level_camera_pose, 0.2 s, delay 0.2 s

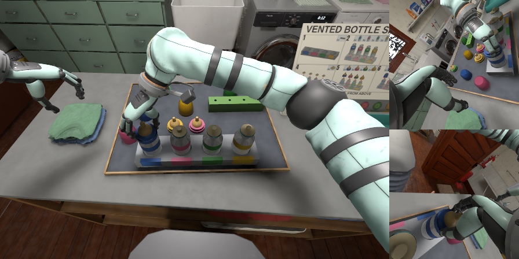R -131 350 253, -2 100 1, -87 -1 -50, 43, tips 15 12 105, 18 67 105, 4 67 105. L -302 277 285, 0 100 0, -63 0 -78, 46, tips 12 -10 105, 18 -68 105, 3 -69 105. Base. Head 3 45. Camera 492, -1 81 59, 100 1 0
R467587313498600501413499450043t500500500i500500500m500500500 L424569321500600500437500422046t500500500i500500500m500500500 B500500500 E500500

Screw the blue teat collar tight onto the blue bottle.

R467590313499600502402499479028t503544482i498470491m500483495 Lt500501500m500499500
